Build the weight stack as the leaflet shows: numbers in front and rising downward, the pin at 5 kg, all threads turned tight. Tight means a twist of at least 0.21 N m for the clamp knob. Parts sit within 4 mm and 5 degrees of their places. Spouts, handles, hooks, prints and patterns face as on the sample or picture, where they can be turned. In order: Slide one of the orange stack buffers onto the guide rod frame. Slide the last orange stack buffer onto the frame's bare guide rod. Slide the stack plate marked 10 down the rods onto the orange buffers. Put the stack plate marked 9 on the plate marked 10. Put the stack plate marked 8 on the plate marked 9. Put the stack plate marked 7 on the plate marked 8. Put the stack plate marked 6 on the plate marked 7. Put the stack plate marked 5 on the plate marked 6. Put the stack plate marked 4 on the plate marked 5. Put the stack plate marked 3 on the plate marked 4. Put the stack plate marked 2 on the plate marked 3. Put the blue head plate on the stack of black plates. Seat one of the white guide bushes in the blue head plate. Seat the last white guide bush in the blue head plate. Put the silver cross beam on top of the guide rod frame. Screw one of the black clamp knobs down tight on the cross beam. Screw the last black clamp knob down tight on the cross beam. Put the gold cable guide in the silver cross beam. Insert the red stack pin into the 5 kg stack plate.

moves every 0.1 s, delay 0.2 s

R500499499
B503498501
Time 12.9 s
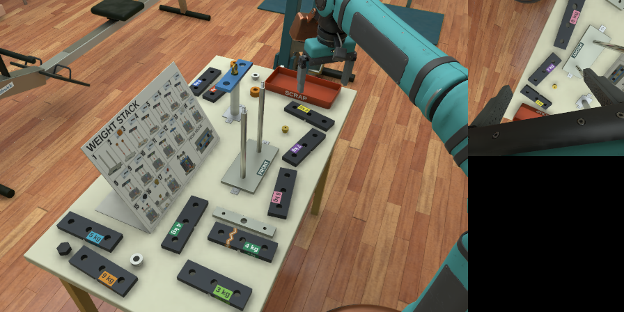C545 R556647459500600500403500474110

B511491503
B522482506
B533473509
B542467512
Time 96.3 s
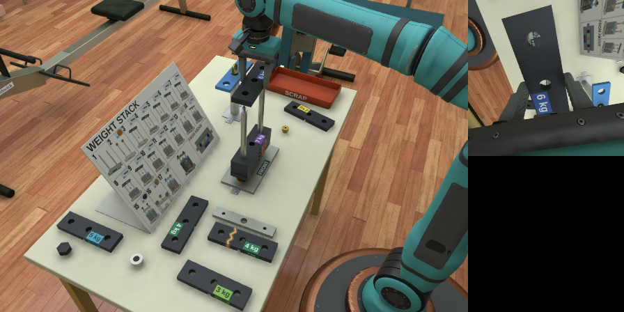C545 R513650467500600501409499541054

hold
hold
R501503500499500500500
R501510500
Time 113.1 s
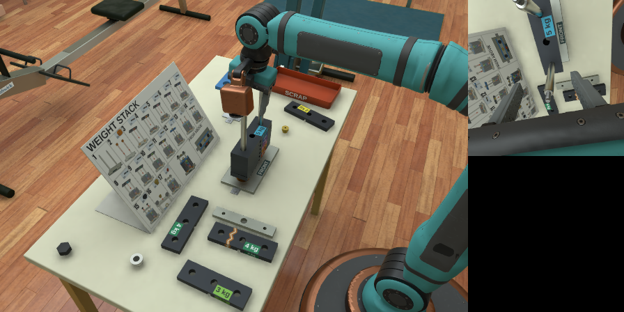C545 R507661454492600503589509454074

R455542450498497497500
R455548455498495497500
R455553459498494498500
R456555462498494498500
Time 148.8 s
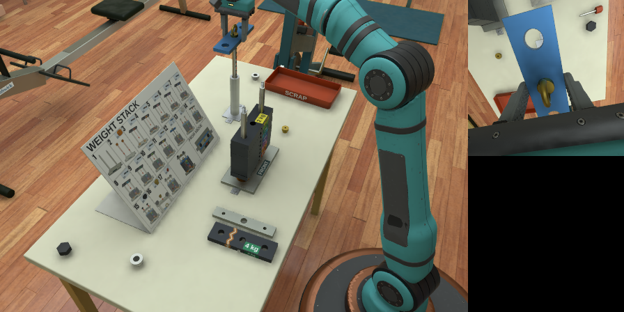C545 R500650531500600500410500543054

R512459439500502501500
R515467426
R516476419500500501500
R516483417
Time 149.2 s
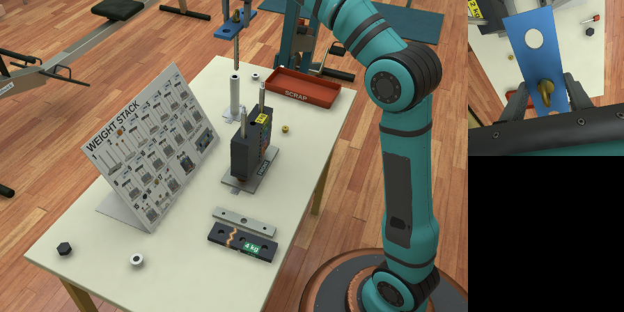C545 R502634520500600500410500544054

R517490417
R517498418500499500500
R517509424
R515520433
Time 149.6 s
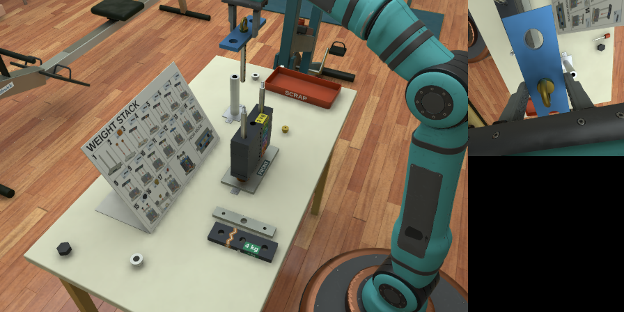C545 R507629492499600500411499545054

R512527452
R508527470
R504518487
hold
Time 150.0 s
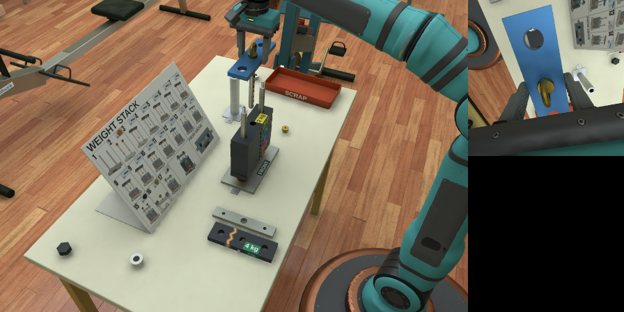C545 R512635469499600501410499544054

hold
R502495499500499500500
hold
hold
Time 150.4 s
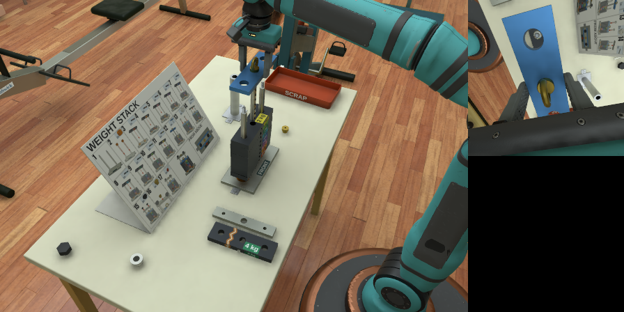C545 R513641466499600500410499544054

R501500499
R501504498
R502508498
R502509499
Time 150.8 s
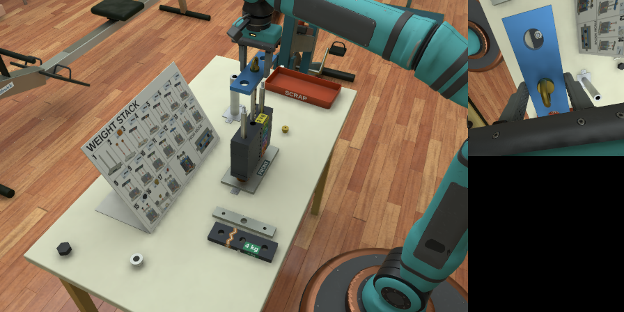C545 R513641466499600500410499543054

R502514499
R501519499
R501525499
R501526499
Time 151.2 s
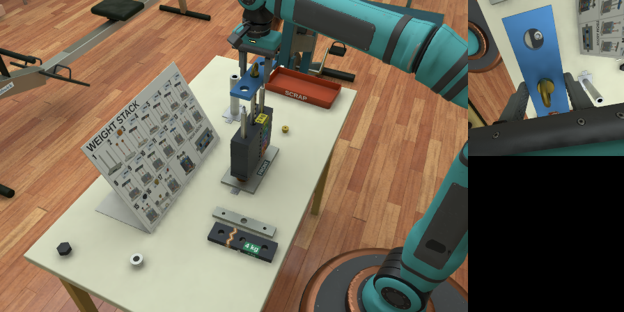C545 R513645466499600500410499543054

R502526500
R502526499
R502526500
R502525499
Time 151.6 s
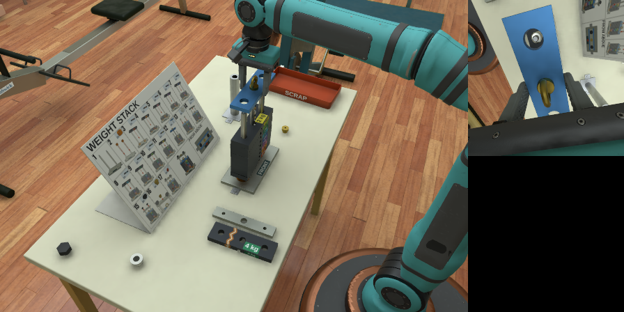C545 R513657466499600500410499543054

R501516499
hold
hold
hold
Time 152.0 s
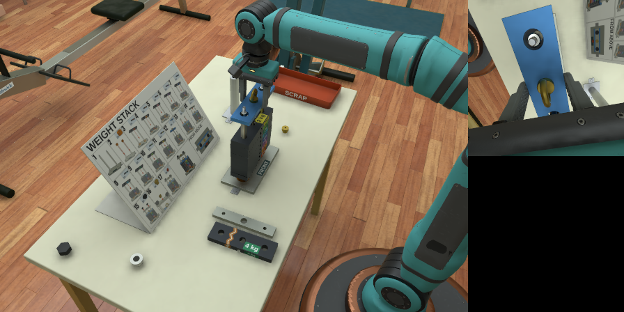C545 R513665466499600500410499543054

R502506500
R502517500
R501526499
R501530499
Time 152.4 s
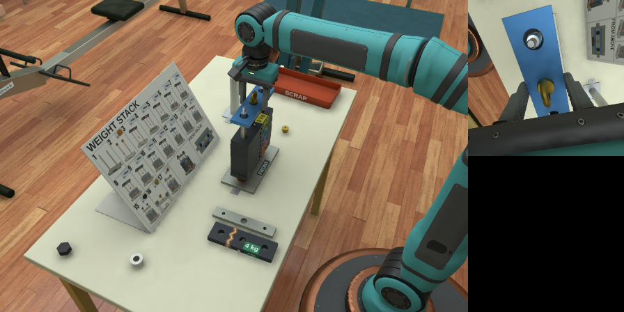C545 R513667466499600500410499543054

R500541500
R500548500
R500545500
R500497500
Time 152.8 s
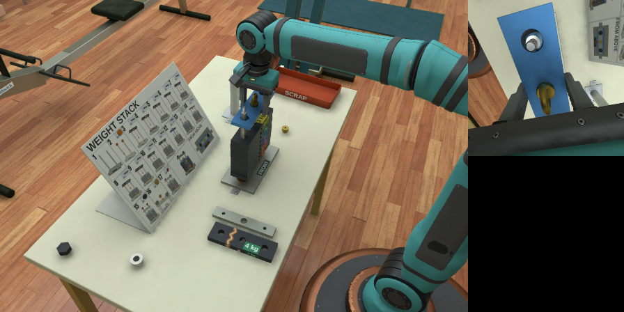C545 R513671465499600500410499543054

R500497500500500500500
hold
hold
R502493498501500501500
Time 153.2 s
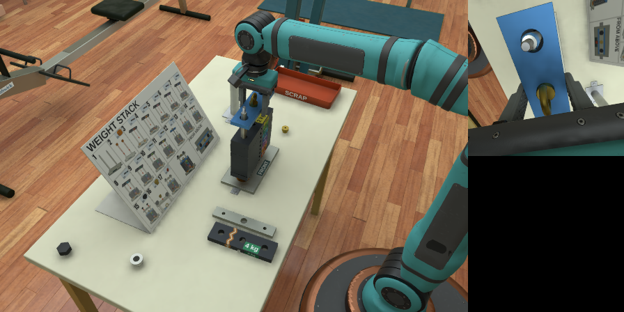C545 R513672466500600500410500543054

hold
R501493499
hold
R501499499
